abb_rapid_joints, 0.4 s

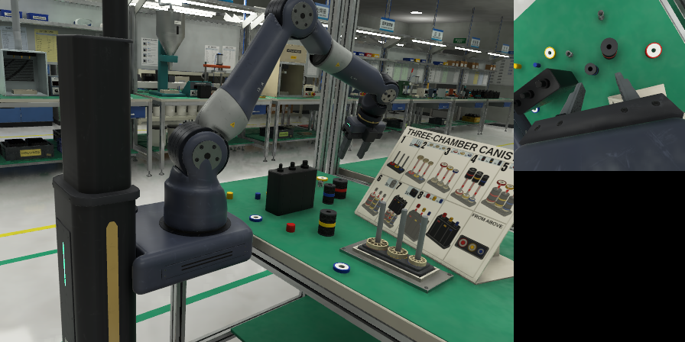R joints 13 40 71 27 70 84, 586 -26 169, 12 41 -90, 95 -30 -1, 59. Torso joints 464. Base. Camera -428 -757 413, 64 73 -25, 76 -64 7
MoveAbsJ [13.4,39.5,71.4,27.3,69.8,84.5], vmax, fine, tool0;
g_MoveTo 58.9;
Set_torso [464.1];
Set_base [0.0,0.0,0.0];

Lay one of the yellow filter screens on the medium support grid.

MoveAbsJ [2.8,44.9,66.9,26.8,58.9,104.0], vmax, fine, tool0;
Set_base [0.1,-0.1,0.0];
